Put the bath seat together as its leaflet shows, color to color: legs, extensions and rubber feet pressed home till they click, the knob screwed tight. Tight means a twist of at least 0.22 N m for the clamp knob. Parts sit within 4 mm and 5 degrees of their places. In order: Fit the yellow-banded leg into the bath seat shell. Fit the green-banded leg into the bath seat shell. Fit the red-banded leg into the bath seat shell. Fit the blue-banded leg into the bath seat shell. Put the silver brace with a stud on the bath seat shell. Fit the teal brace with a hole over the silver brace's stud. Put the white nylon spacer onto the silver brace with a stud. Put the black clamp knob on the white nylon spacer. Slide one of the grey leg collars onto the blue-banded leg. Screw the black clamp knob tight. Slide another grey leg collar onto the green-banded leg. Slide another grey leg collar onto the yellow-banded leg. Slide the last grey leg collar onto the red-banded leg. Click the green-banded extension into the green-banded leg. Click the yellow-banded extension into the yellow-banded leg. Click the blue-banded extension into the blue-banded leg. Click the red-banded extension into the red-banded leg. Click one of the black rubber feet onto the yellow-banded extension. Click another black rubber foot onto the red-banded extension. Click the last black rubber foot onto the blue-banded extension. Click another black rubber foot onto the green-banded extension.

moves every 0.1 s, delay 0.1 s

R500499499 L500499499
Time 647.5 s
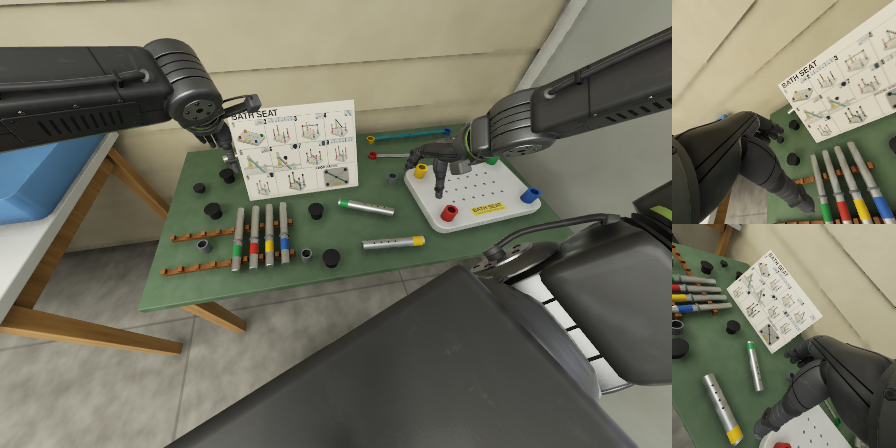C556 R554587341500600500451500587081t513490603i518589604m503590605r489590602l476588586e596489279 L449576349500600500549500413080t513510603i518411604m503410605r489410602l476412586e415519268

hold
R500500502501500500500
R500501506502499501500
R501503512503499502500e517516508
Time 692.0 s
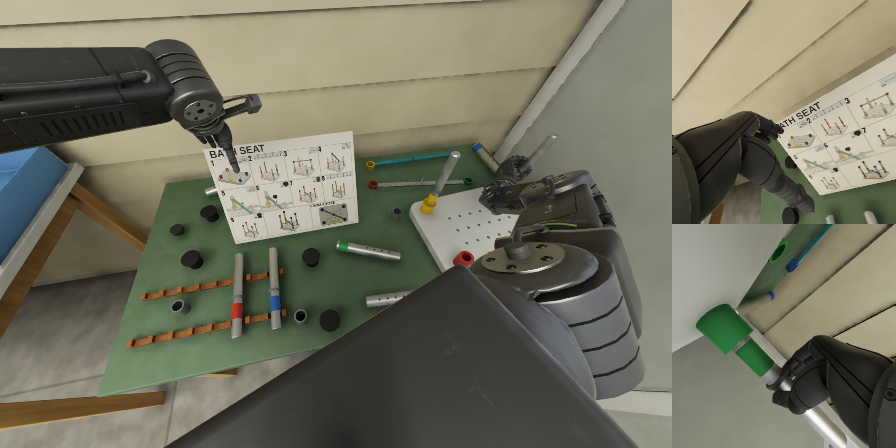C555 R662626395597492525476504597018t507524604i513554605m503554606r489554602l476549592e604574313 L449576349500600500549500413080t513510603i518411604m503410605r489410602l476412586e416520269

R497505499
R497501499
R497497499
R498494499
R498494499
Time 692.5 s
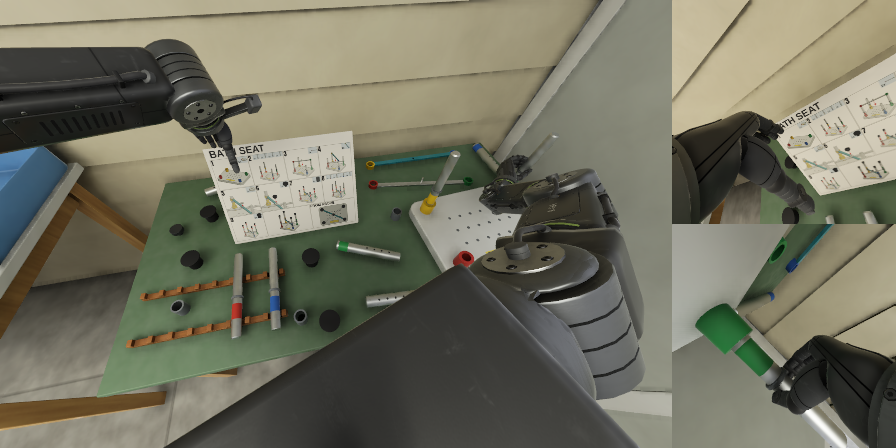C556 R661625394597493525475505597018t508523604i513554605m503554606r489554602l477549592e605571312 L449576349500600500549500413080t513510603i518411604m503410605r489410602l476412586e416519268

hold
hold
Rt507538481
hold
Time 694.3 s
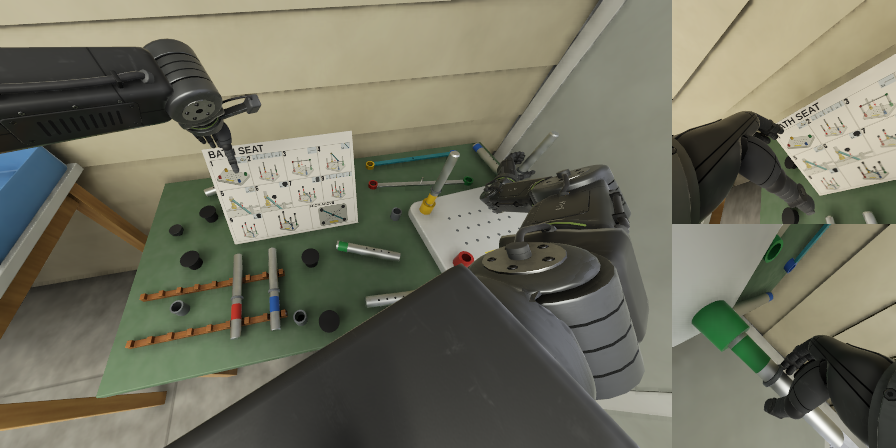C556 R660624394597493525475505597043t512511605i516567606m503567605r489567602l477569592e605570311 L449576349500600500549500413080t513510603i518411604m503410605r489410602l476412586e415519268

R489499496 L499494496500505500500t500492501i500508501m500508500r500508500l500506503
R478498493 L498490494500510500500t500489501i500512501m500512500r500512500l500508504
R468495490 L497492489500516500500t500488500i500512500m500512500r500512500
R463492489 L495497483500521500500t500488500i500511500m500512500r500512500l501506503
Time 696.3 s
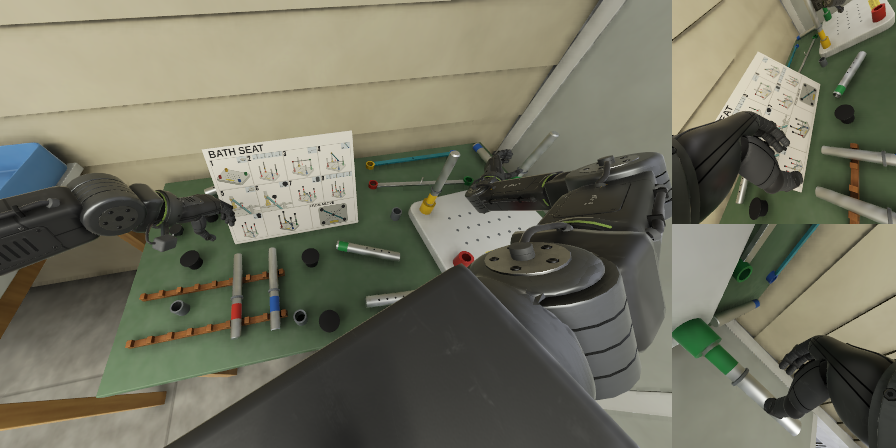C556 R646619390597493525475505597042t512512605i517566605m503567605r489567602l477569592e611561308 L441609317500600500437500423036t512485604i518436605m503436605r490436602l477434592e387543240

L492543472500527500500
L493545473500527500500
L494546473500527500500
L493547474500527500500
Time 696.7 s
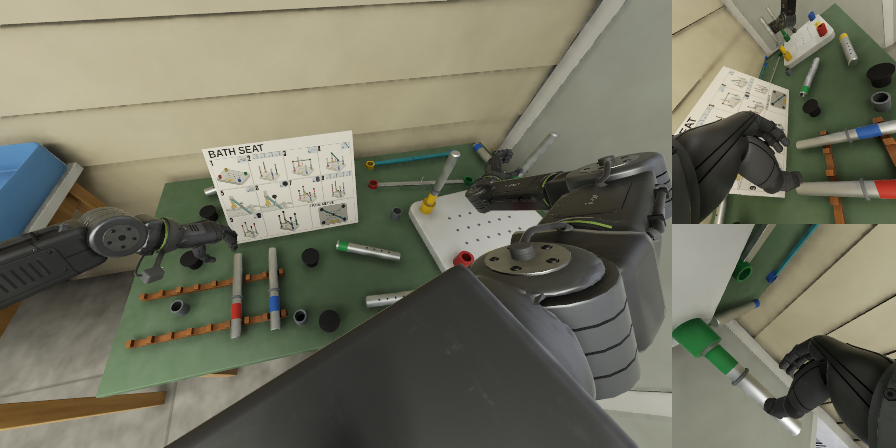C556 R646619390597493525475505597042t512512605i517566605m503567605r489567602l477569592e611561308 L439621310500600500419500441036t512485604i518436605m503436605r490436602l477434592e385553236

L493549475500527500500e503530499
L494550478500526500500
L496545482500523500500
L497538488501518500500
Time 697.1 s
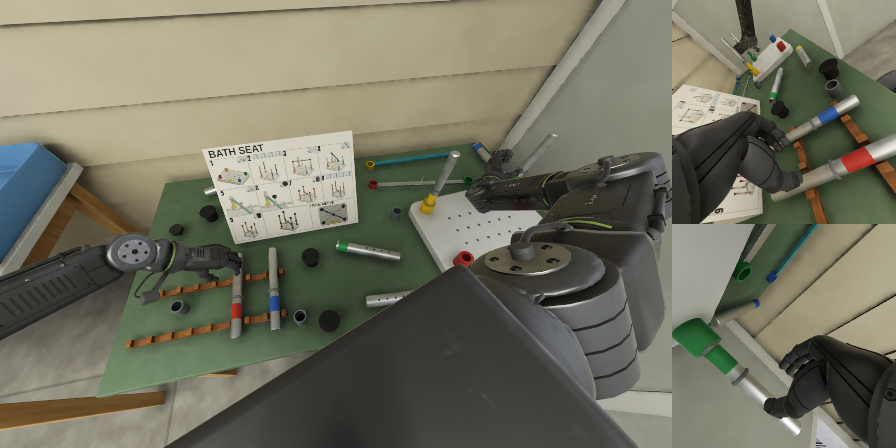C556 R646619390597493525475505597042t512512605i517566605m503567605r489567602l477569592e611561308 L437638302500600499405500469036t512485604i518436605m503436605r490436602l477434592e387563236

L499525492501512500500
hold
hold
hold
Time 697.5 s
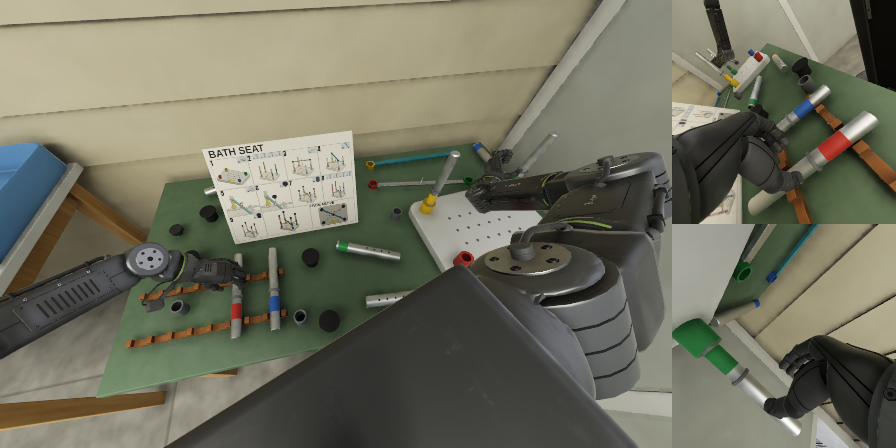C556 R646619390597493525475505597042t512512605i517566605m503567605r489567602l477569592e611561308 L437644300500600500402500479036t512485604i518436605m503436605r490436602l477434592e388567237

L499500499500500500500
hold
hold
L499508500
L499517500
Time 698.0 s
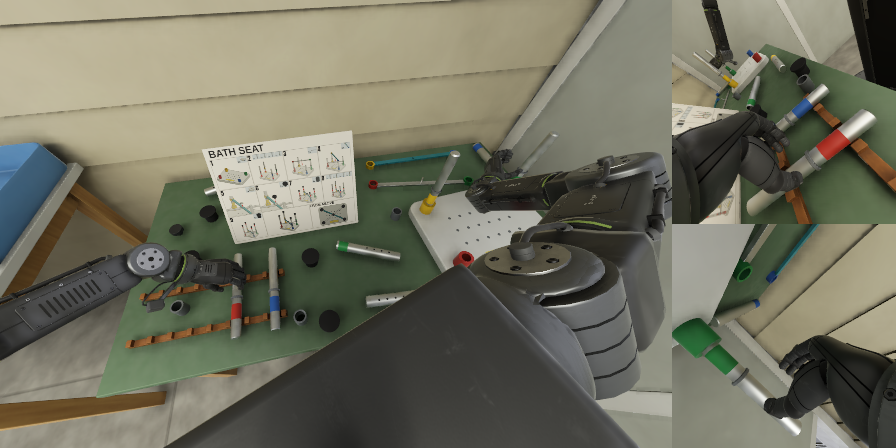C556 R646619390597493525475505597042t512512605i517566605m503567605r489567602l477569592e611561308 L436645300500600500402500479036t512485604i518436605m503436605r490436602l477434592e388567237

L499525500
L500527500500499500500
L500524499
L500519499e505508505
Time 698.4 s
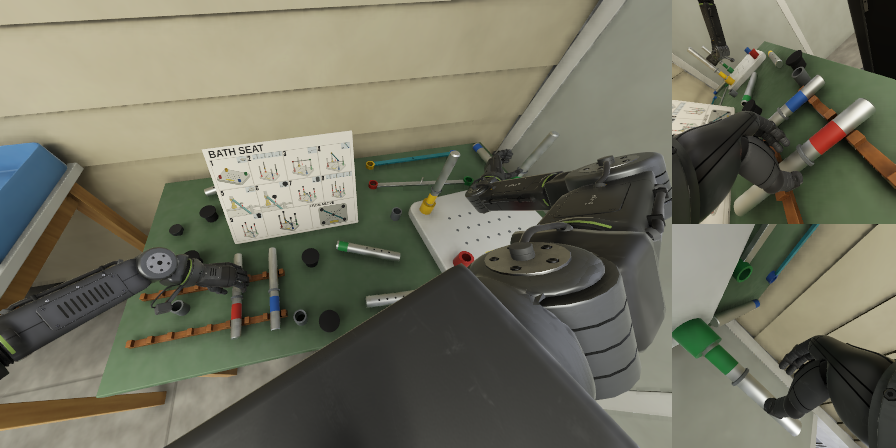C556 R646619390597493525475505597042t512512605i517566605m503567605r489567602l477569592e611561308 L436653301500600500402500478036t512485604i518436605m503436605r490436602l477434592e390572239

hold
hold
hold
hold
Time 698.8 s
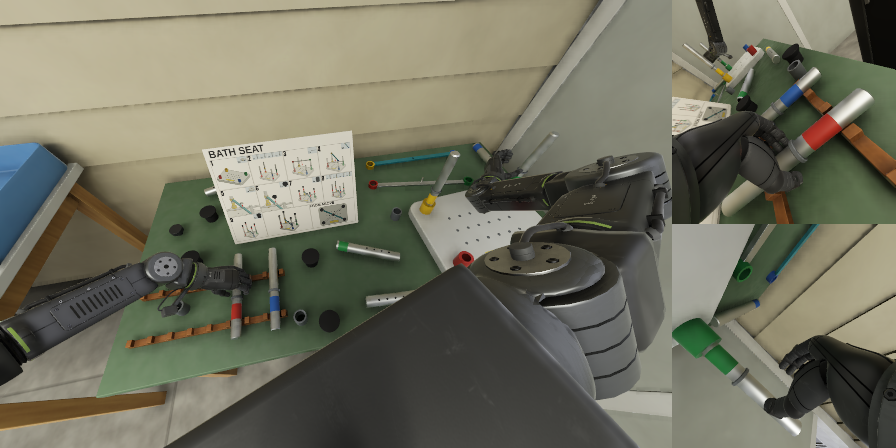C556 R646619390597493525475505597042t512512605i517566605m503567605r489567602l477569592e611561308 L436656301500600500402500478036t512485604i518436605m503436605r490436602l477434592e391573239

L499500499
Lt500494500i500504500m500505500r500505500l500504500
hold
Li500504500m500505500r500505500l500504500
Lt500496500i500504500m500505500r500505500l500504500
Lt500496500i500504500m500505500r500505500l500504500
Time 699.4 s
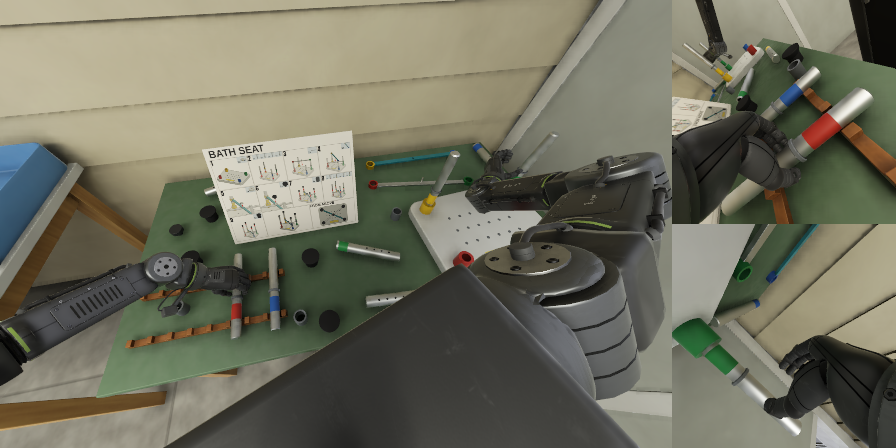C556 R646619390597493525475505597042t512512605i517566605m503567605r489567602l477569592e610561308 L436656301500600500402500478026t512479604i518441605m503441605r490441602l477438592e391573239

Lt500496500i500504500m500501500r500505500l500505500
Lt500501500i500504500r500500499l500505500
Lt501495499i500502500m500503499r500502499l500506500
Lt502483495i500507498m500507498r500503499
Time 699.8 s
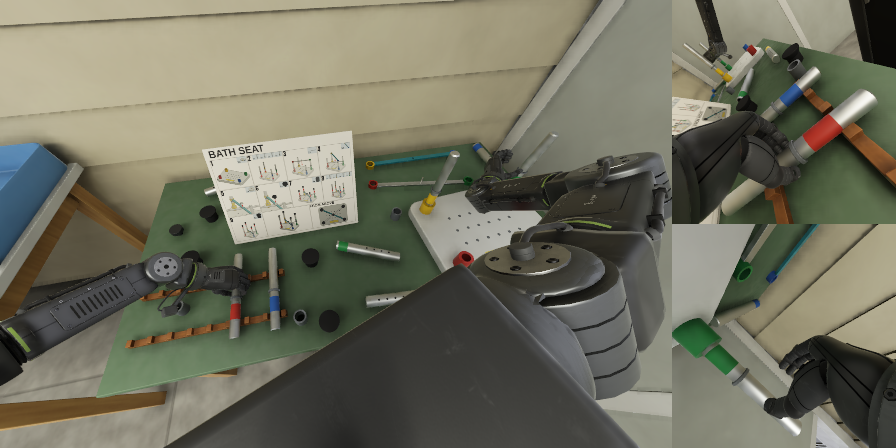C556 R646619390597493525475505597042t512512605i517566605m503567605r489567602l477569592e610561308 L436656301500600500402500478023t512479605i518444605m503443606r489443602l476444592e390573239

Lt503473490i499512496m500509497
L500497499t503471488i499514495m500509497r500504499
L500494499i499515495m500510496r501505499l501503499
L500489499
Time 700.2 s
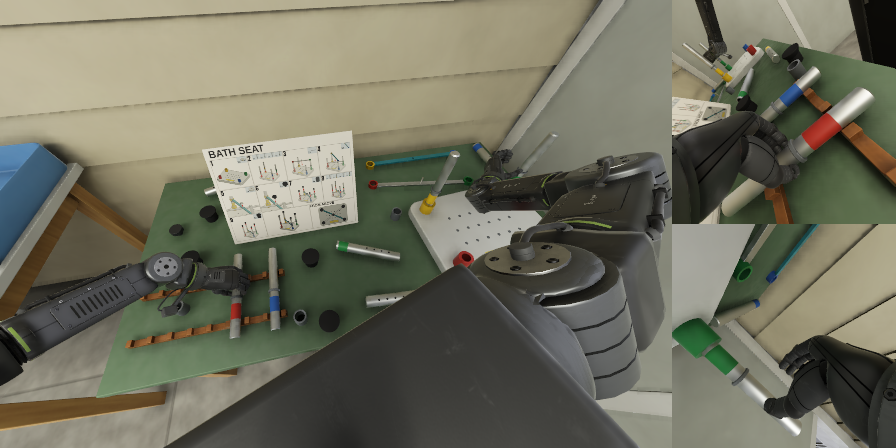C556 R646619390597493525475505597042t512512605i517566605m503567605r489567602l477569592e610561308 L436655301500600500402500478019t513475604i517444605m503444606r489443602l477447592e390573239

L499485499m501511496
L499479499r500505498
L500471499500500500500
L500465499
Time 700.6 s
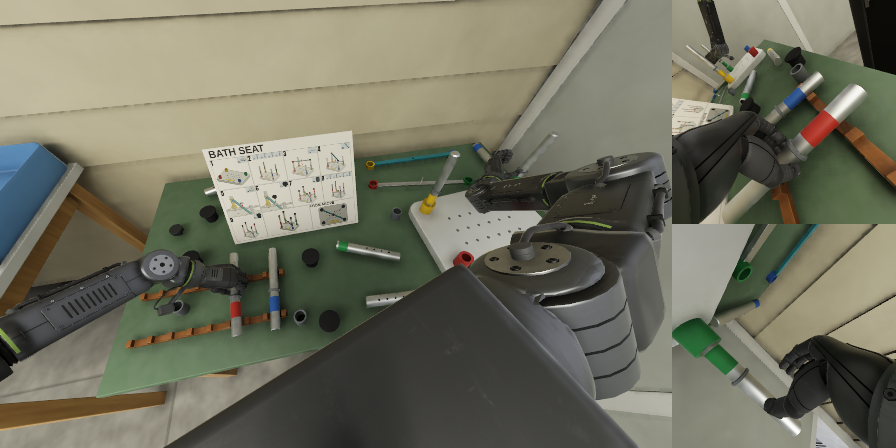C556 R646619390597493525475505597042t512512605i517566605m503567605r489567602l477569592e611561308 L436650301500600500402500478018t515476604i517444605m503445605r489445602l477450591e389570238

L500464499
L500470499t499473489i500516495m500509497r500502500
hold
hold
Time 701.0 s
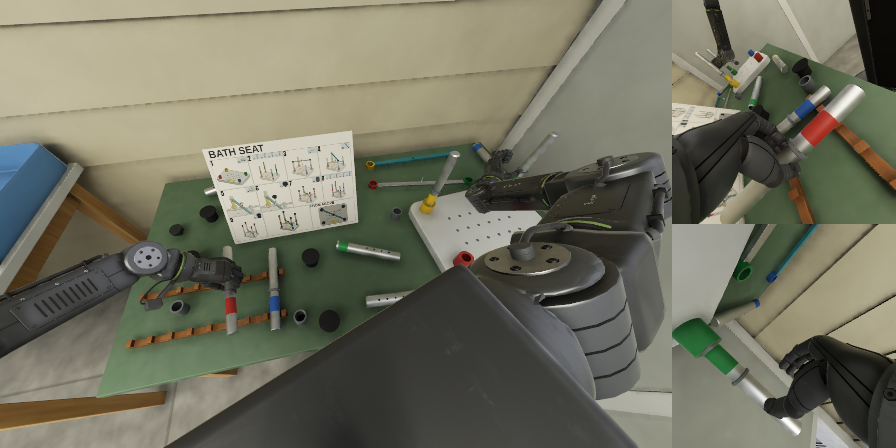C556 R646619390597493525475505597042t512512605i517566605m503567605r489567602l477569592e610561308 L436641301500600500402500478018t514476604i517444605m503445605r489445602l477450591e387565236

hold
L500498499
hold
hold
hold
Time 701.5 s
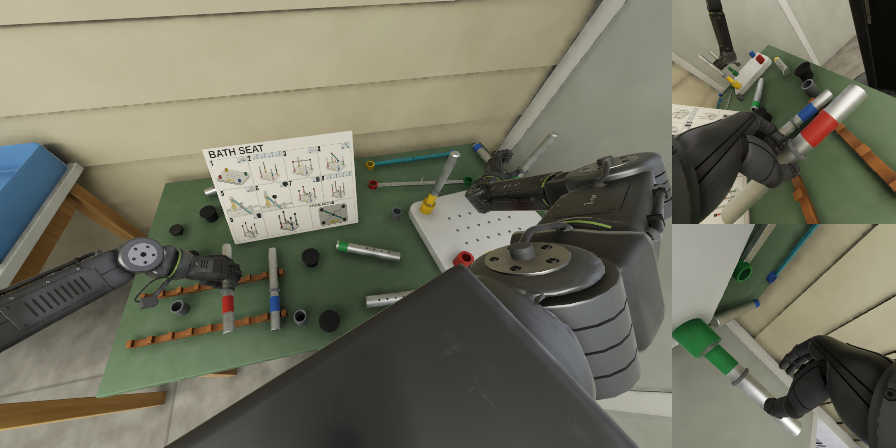C556 R646619390597493525475505597042t512512605i517566605m503567605r489567602l477569592e611561308 L436639301500600500402500478018t514475604i517444605m502445606r489445602l477450591e387565236

Lt499473488i500516494r501504499
L500499498
hold
hold
hold
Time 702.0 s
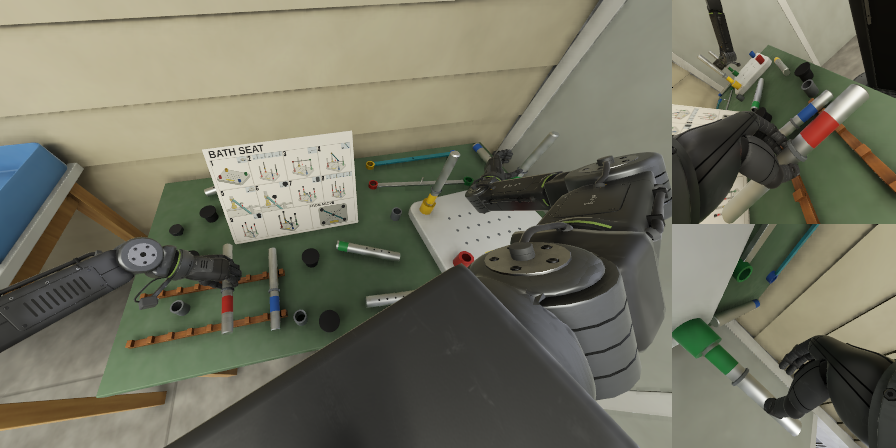C556 R646619390597493525475505597042t512512605i517566605m503567605r489567602l477569592e611561308 L436639300500600500402500478018t513476604i517444605m503445606r490445602l477450591e387565236

R500494486499500502500t500503500i500497500m501497500r500497500l500498500 L491498503501496501500e499496500
R499490471497500504500t501510499i500495500l500497500 L481496507503492503500e497492496
R491490453493499508500t500502500i500498500r500498500l500499500 L465493515504486505500e495489491
R480493442489499512500t501511498i500494499m500496499l500498500 L452491521506482506500e495490490
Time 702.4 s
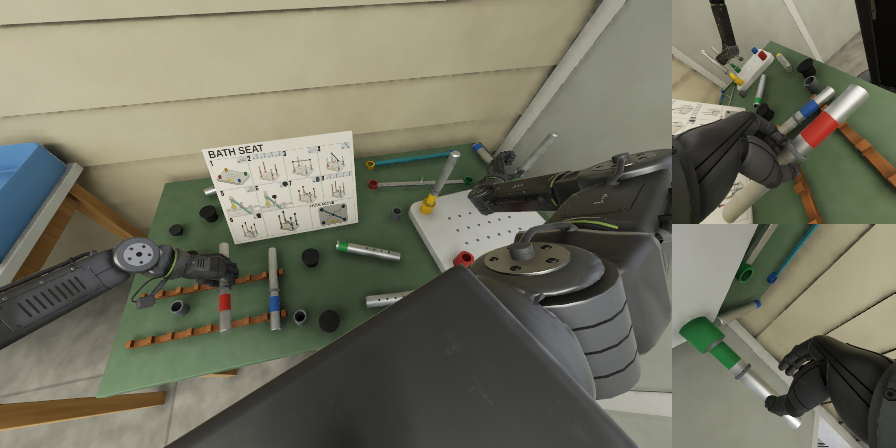C556 R645618384597497525475507597033t513518604i517563605m504564605r489564602l477567592e614556304 L432639302498600501404498472018t513476604i517444605m503445606r490445602l477450591e386563235

R465502440485498514500t500497500i500501500m500499500e519462468 L442489526506479506500e496492492
R454510443483497516500 L437488529507478507500t498473489m501510496r500503499e497493495
R445517450483496516500 L436488529507478507500e497492496
R440521455483495516500 L439489528507478507500
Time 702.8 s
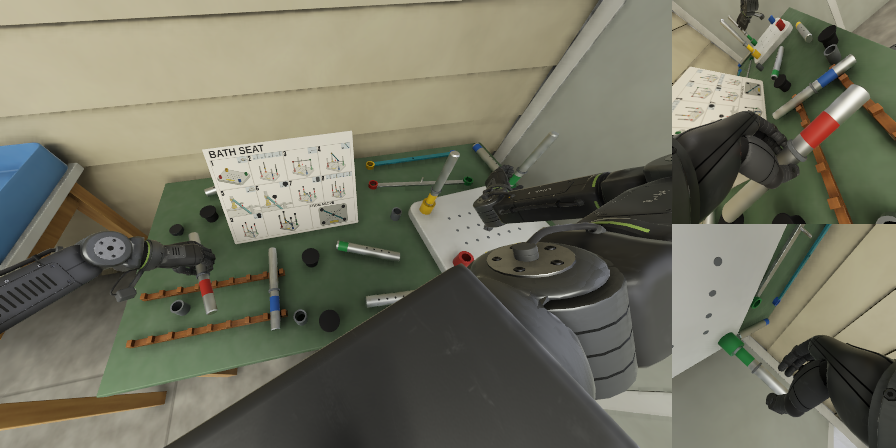C556 R633620367595517527470518594035t513516604i517563605m504563605r489564602l477566592e619545296 L414635312490599506413495451019t512476604i517445605m503445605r489444602l477449591e385561233

R436522460483495515500 L449490523506481507500
R434521463483494514500 L462492517505484505500
R433521465483493514500 L478495509503490504500
R432520466484493513500 L489497504
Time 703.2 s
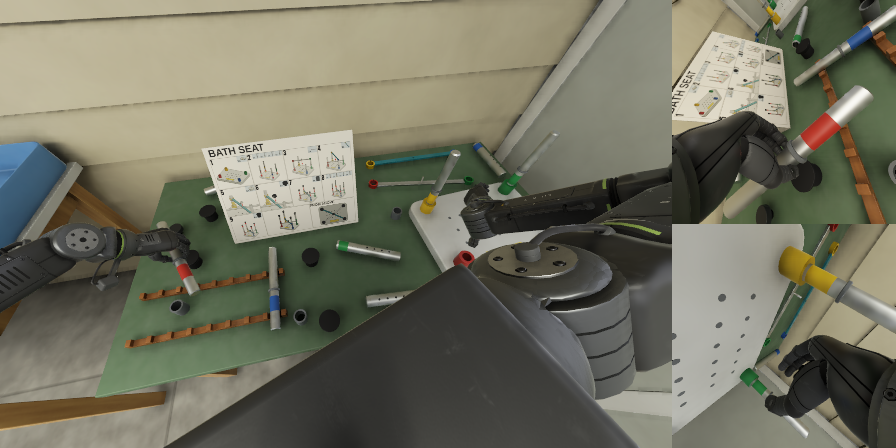C556 R613627355589536528461529587036t513515604i517564605m504563605r489564602l477566592e620544295 L400632318483598509424493435019t511476604i517445605m503445605r489444602l477449591e385558233

R431519467484492513500
R430518467484492513500
R429516467484491513500
R429515468485491513500
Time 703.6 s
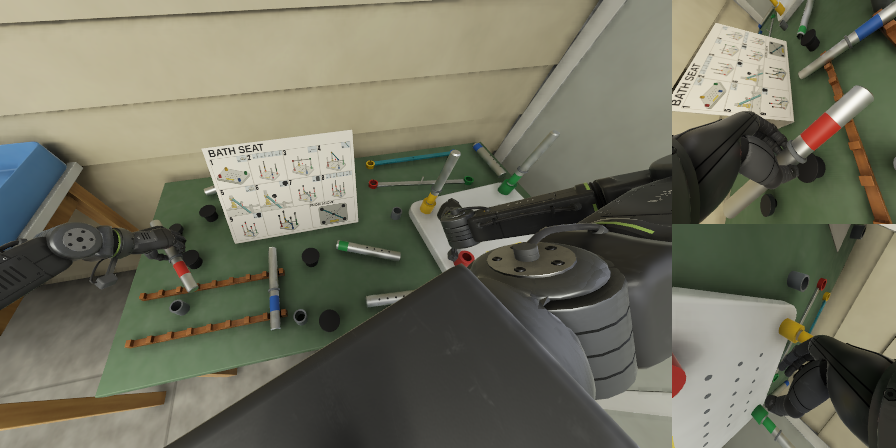C556 R592633346581552528449537578036t513515604i517564605m504563605r489564602l477566592e618547298 L399632318482598509425492434019t511476604i517445605m503445605r489444602l477449591e385558233

R429513468485490512500
R429512468485490512500
R429510467485489512500 Lt501472488i500514495l499500500
R429508467486488512500
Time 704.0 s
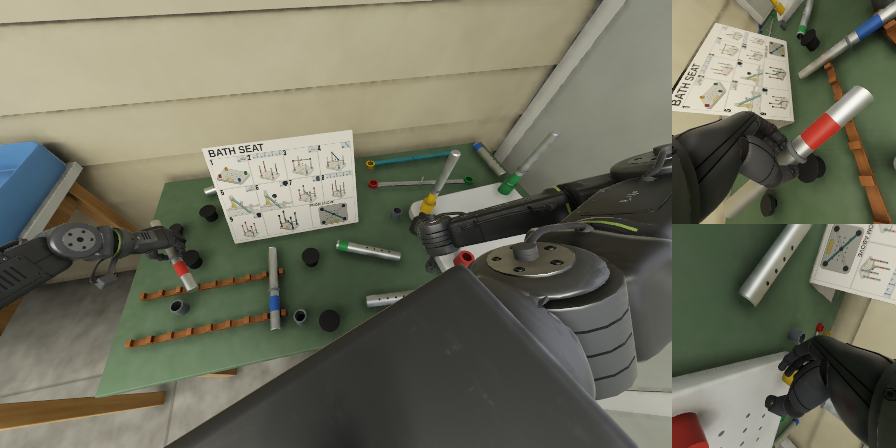C556 R570638336570566527437541566036t513515604i517564605m504563605r489564602l477566592e615554304 L399632318482598509425492434019t512476604i517445605m503445605r489444602l477449591e385558233

R429506467486488512500
R429504467487488512500e475529526
R429502467487488513500e471529526
R430501467487487512500e468528527
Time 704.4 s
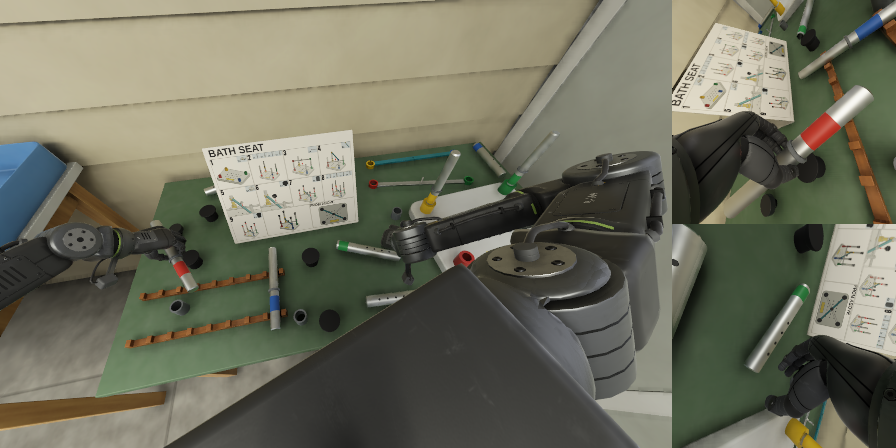C556 R548641326558577525424541551036t513515604i517564605m504563605r489564602l477566592e608564312 L399633318482598509425492434019t512476604i517445605m503445605r489444602l476449591e385558233

R429500468487486513500
R430499467487485513500
R430497468487485513500
R430496468487485513500 Ll501501500
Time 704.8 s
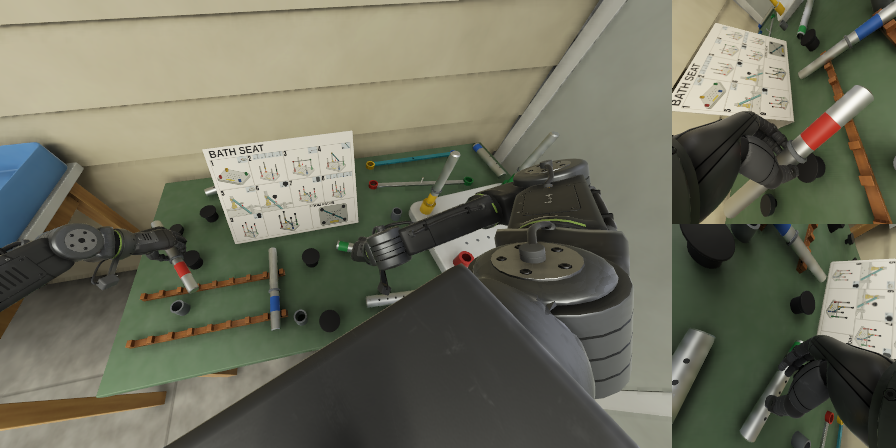C556 R526641316544587521413536534036t513515604i517564605m504563605r489564602l477566592e597573319 L399633318482598509425492434019t512476604i517445605m503445605r489444602l476449591e385558233

R429495470487485513500
R429494471488484514500e452523518
R428494473488484514500e451520517
R428494474488483515500e451517515
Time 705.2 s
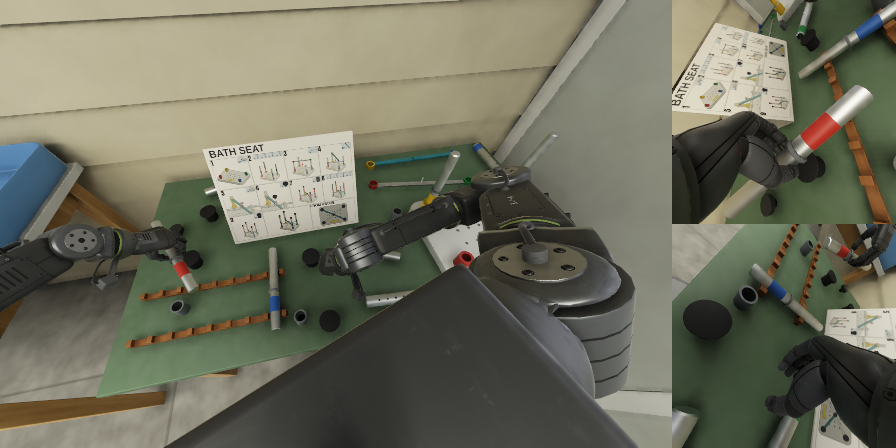C556 R503640307529595515405527514036t513515604i517564605m504563605r489564602l477566592e582581325 L399633318482598509425492434019t512476604i517445605m503445605r489444602l477449591e385558233

R426496479488483515500
R426498485489482516500
R426503495490483515500
R429509504491484515500
